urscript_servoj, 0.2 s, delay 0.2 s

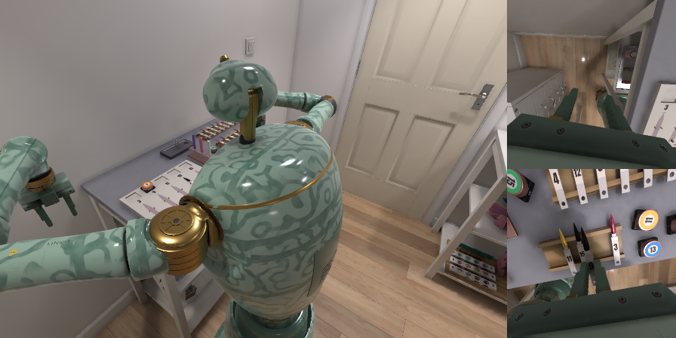R joints 110 91 -86 131 137 -119 81, 368 -390 67, 0 1 -100, 0 -100 -1, 12. L joints 108 55 -85 96 134 -121 72, 547 313 81, 0 0 -100, -19 -98 0, 50. Torso joints 206. Base. Camera -169 420 625, 44 -68 -59, -82 -57 3
servoj([1.9164, 1.5955, -1.5025, 2.2943, 2.3853, -2.0791, 1.4121]) # right
rq_move(227) # right
servoj([1.8847, 0.9536, -1.4783, 1.6693, 2.3472, -2.1142, 1.2544]) # left
rq_move(140) # left
set_torso([0.206])
set_base([0.000, 0.000, 0.0000])

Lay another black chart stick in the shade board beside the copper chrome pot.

servoj([1.9193, 1.3641, -1.4965, 2.4430, 2.4004, -2.0355, 1.7677]) # right
rq_move(255) # right
set_base([0.000, 0.000, -0.0001])
